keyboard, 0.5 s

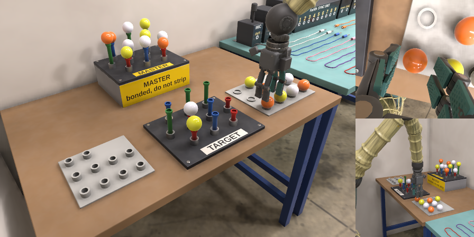R 284 450 804, 0 100 0, 83 0 56, 54. Camera 514, -2 56 83, 100 4 0

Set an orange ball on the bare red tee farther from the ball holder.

> f33 w1
